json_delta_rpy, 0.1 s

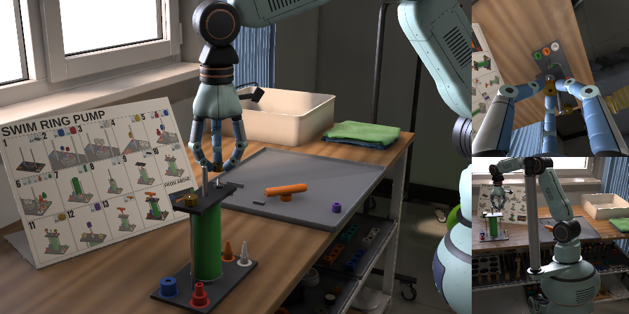R 452 252 228, 0 0 -100, -39 92 0, 21, tips 0 -19 147, 16 9 147, -16 9 147. Base. Camera 119 1156 565, 30 -90 -32, -95 -31 0

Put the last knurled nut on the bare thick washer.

{"arm": {"position": {"x": -0.3, "y": -0.6, "z": -2.5}, "grip": 0.04}}
